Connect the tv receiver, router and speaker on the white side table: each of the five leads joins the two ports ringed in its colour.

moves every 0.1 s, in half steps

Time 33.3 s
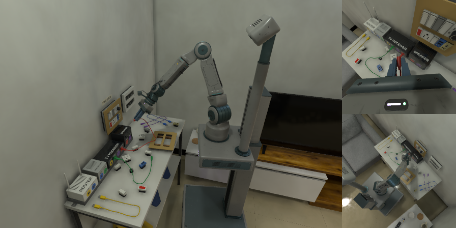C530 R444674532440574469454500589012e545573562

R468530606501504499500
R471538598500508500500
R479556566500520500500
R489576532500532500500
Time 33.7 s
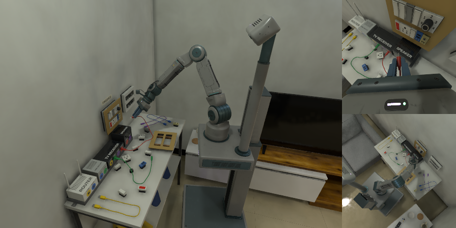C530 R438682552438574473460501592012e540581572

R499582493501538499500e474562566
R507578469501540499500e468572565
R511574459500540500500e457580556
R510574458500540500500e443584542
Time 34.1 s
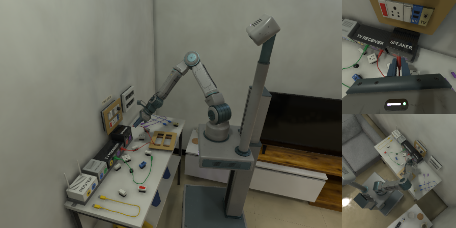C530 R439699547434574491488501599012e533596586

R509576459500540500500e428586523
R507578461500538500500e418588505
R501582466500536500500
R492582474501532501500
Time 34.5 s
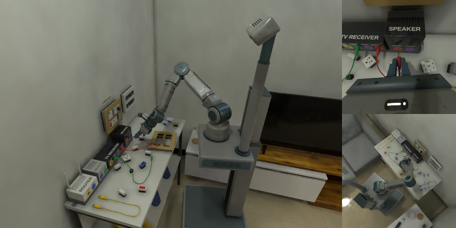C530 R440716539434574510516501599012e517615588

R479564489501522499500
R469536502
R474514508500502500500
R486504505
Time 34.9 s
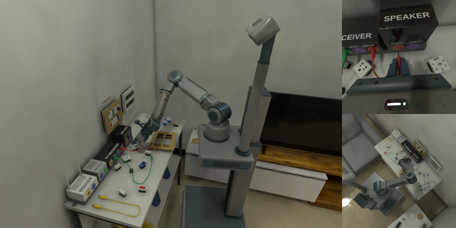C530 R435726538435574517525500597012e508625586

hold
hold
hold
R489500502
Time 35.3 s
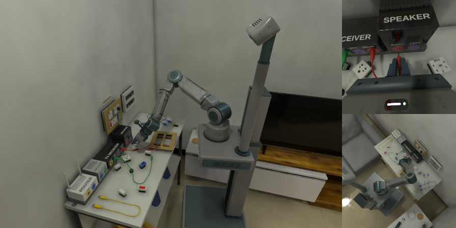C530 R434726538435574517525500597012e508625586

R479500503
R479500503
R486500502
R487500504
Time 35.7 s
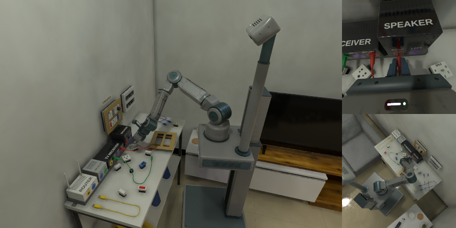C530 R430726539435574517525500597012e507625585

R484500504
R481500504
R480500505
R477500505
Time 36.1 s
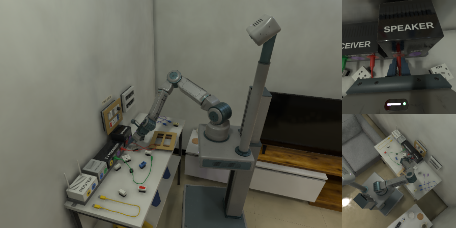C530 R429726540436575517526500597012e506625584

R473502506
R469502507
R470502506
R471500507
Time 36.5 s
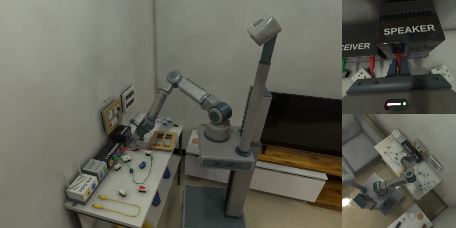C530 R427726540437576517526500597012e506625583

hold
R480500505
R489500502
R493500501
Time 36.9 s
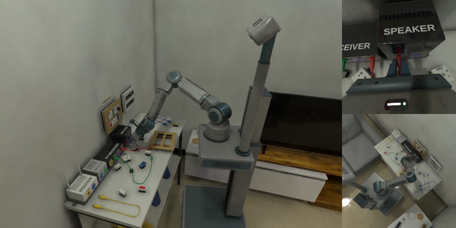C530 R428726540437575517525500597012e506625584

R497500500
R497500500
hold
hold
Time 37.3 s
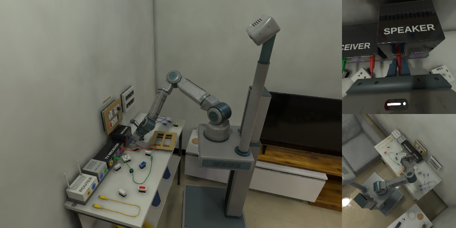C530 R428726540436575517525500597012e506625584

R497500500501500501514
hold
R500500500
hold
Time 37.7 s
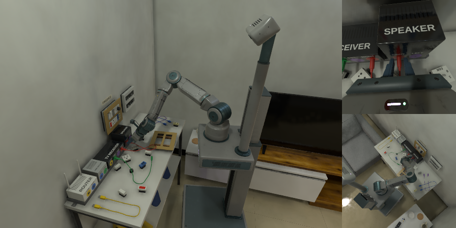C530 R427726540435574517525500597026e506626584

R510490496499504501500
R526472490500510500500
R537468482499518499500
R542480475499528499500
